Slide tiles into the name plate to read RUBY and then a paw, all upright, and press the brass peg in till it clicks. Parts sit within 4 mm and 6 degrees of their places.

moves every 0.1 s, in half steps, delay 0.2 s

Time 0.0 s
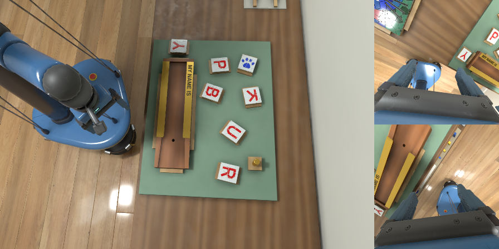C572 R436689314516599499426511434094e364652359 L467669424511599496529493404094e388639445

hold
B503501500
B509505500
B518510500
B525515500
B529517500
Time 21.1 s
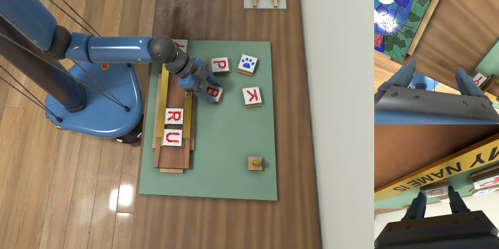C572 R512713342564572474538500593051e395675370 L483691441511599496529493404094e404661462

R500500500500500500490
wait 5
R500484500
R496468495501498502500
R485452474500494500500
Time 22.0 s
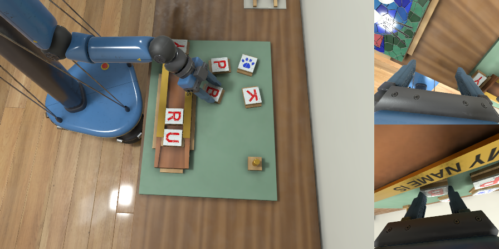C572 R512713342564572474538500593051e395675370 L483691441511599496529493404094e404661462

R471446449500492500500
R456460423500488500500
R445478403500484500500
R442492396500484500500
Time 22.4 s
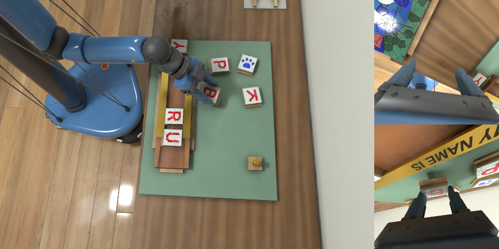C572 R508703336565573477534500594051e394675369 L483691441511599496529493404094e404661462

R441498394499484498500
R442500396499484498500
R440500397498482501500
R442506398498482501500
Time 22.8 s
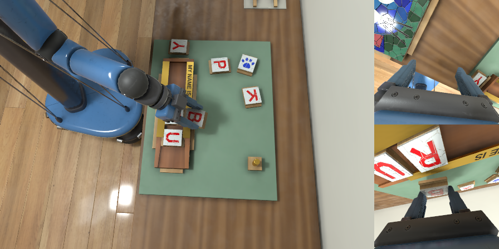C572 R495701314568572485522499598051e392675368 L483691441511599496529493404094e404661462

R447514405498486501500
R459516431500490500500
R474512457500494500500
R488506479498496501500
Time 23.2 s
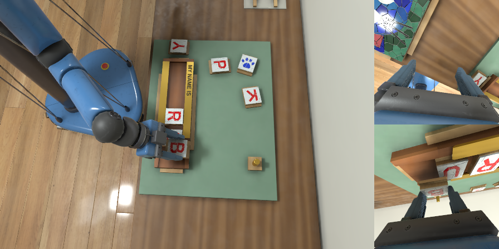C572 R483702292569572494509500600051e395674359 L483691441511599496529493404094e404661462

hold
hold
hold
hold
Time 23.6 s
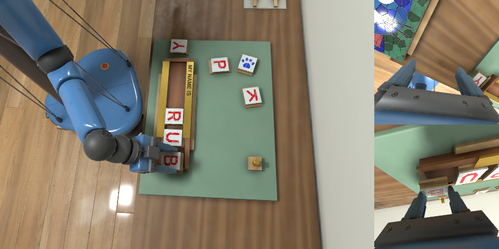C572 R479704286569572496505500600051e397673355 L483691441511599496529493404094e404661462

hold
R498510501500502500500
R497522502
R499522508
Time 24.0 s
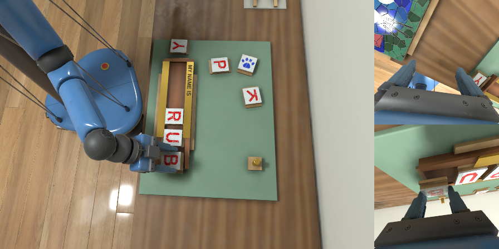C572 R479704286569572496506500600051e397673355 L483691441511599496529493404094e404661462

R501516517
R500510533
R501504544
R503502553
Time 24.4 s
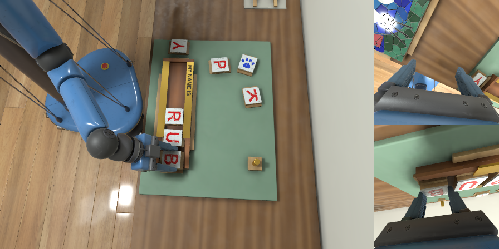C572 R479709288569572496506500600051e395674358 L483691441511599496529493404094e404661462

R503500553
R502500549
R502500542500500500510
R501500527500500500507
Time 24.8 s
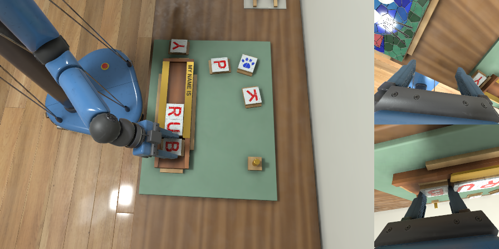C572 R480709299569572495507500600051e391675365 L483691441511599496529493404094e404661462

R501500512
R501500504
hold
hold
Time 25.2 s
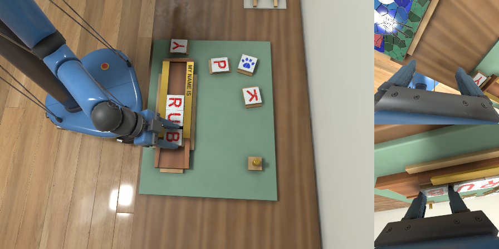C572 R480709305569572495507500600051e389675369 L483691441511599496529493404094e404661462

hold
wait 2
R500480500
R501462504500498500516
R501450527501486502500
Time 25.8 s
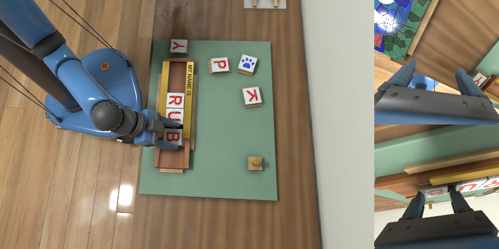C572 R480709305569572495507500600058e388675369 L483691441511599496529493404094e404661462

R502448554500472503500
R504464580500458503500
R504484603501446504500
R504494613499440506500
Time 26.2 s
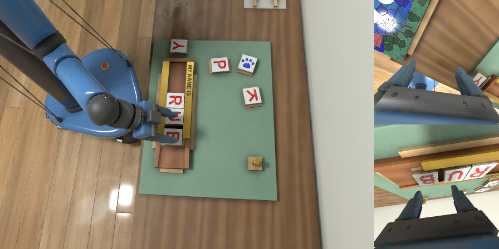C572 R480699311568573502496500600074e389675368 L483691441511599496529493404094e404661462

R504498616499440506500
R504500616498438504500
R502502614498438504500
R500500614498440504500
